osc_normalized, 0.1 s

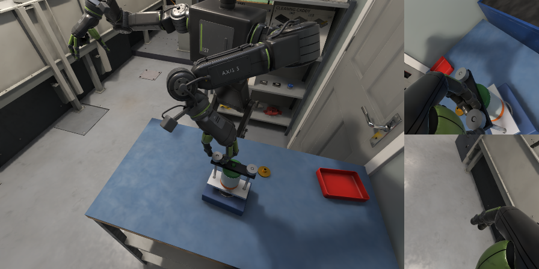R 438 -377 271, -1 0 -100, 92 -39 -1, 96, tips 15 -12 123, 24 105 124, 6 106 125, -10 40 66, -21 39 60. L 534 284 201, -1 1 -100, 22 -98 -1, 24, tips 14 -26 125, 24 -65 126, 6 -65 126, -10 -43 56, -22 -42 51. Base. Camera 829 422 639, -57 -37 -74, -57 82 2

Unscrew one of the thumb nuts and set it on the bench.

[0.000, 0.000, 0.000, 0.000, 0.000, 0.000, -1.00, 0.000, 0.000, 0.000, 0.000, 0.000, 0.000, 0.000, 0.000, 0.000, 0.000, 0.000, 0.000, 0.000, 0.000, 0.000, 0.002, -0.001, 0.000, -0.003, 0.003, -0.246, 0.44, 0.001, 0.013, 0.007, 0.002, -0.013, 0.001, 0.000, -0.013, 0.000, 0.000, 0.000, 0.000, 0.000, 0.000, 0.000, 0.000, 0.000, 0.000]
